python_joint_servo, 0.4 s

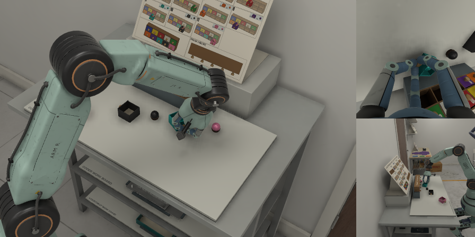R joints 23 11 102 34 61 -111, 470 -75 832, 14 38 -92, 30 86 40, 5, tips 0 -5 145, 12 5 147, -12 4 146. Torso joints 60. Base. Camera -250 -589 1732, 57 43 -70, 63 -78 3
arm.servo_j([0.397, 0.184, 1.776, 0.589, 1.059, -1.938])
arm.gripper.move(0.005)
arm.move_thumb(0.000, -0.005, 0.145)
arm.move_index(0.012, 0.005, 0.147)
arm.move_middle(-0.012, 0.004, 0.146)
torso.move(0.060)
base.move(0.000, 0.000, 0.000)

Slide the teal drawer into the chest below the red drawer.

arm.servo_j([0.382, 0.091, 1.810, 0.594, 1.051, -1.792])
arm.gripper.move(0.000)
arm.move_thumb(0.000, 0.000, 0.142)
arm.move_index(-0.001, -0.001, 0.140)
arm.move_middle(0.001, -0.001, 0.140)
